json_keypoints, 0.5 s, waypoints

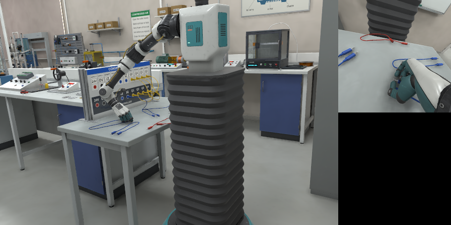R -2 -532 778, -36 12 -92, 33 95 0, 7, tips 19 31 106, 18 64 108, 7 44 74, -10 40 66, -21 39 59. Base. Camera 1231 678 1256, -78 -57 -25, -58 81 -6
{"arm": {"points": [41.3, -546.7, 889.3, -6.4, -545.0, 778.4, 2.4, -519.3, 778.3], "thumb": [19.3, 31.4, 105.8], "index": [17.7, 63.6, 107.7], "middle": [6.5, 43.5, 74.3], "ring": [-9.7, 39.8, 65.7], "little": [-21.4, 38.9, 59.4]}, "base": [0.0, 0.0, 0.000]}

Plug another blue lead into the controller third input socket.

{"arm": {"points": [67.0, -555.7, 888.0, 19.3, -553.8, 777.0, 28.3, -527.9, 777.0], "thumb": [16.3, 31.4, 106.8], "index": [17.6, 63.1, 107.4], "middle": [6.5, 43.6, 74.5], "little": [-20.6, 39.5, 58.6]}, "base": [-0.2, 0.0, 0.000]}
